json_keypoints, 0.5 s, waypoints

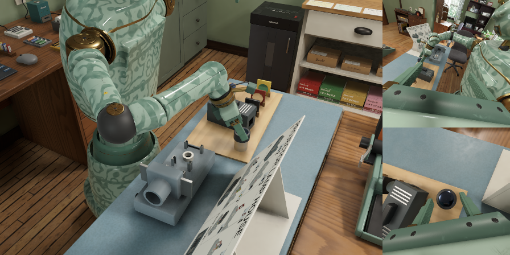R 554 -157 85, 40 21 -89, 46 -89 0, 63. L 368 194 356, -1 -95 -30, -100 0 3, 110. Base. Camera 724 -978 737, -30 73 -62, 93 36 -1
{"right": {"points": [506.0, -182.5, 191.8, 535.3, -120.4, 85.0, 573.3, -194.5, 84.7]}, "left": {"points": [368.7, 308.0, 392.4, 303.0, 193.4, 358.2, 433.0, 193.9, 354.0]}, "base": [0.0, 0.0, 0.000]}

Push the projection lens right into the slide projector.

{"right": {"points": [510.1, -180.1, 174.5, 539.9, -117.8, 67.9, 577.7, -192.0, 67.6]}, "left": {"points": [368.9, 308.5, 390.9, 302.4, 193.7, 358.7, 432.3, 193.6, 353.4]}, "base": [0.3, -0.1, 0.000]}
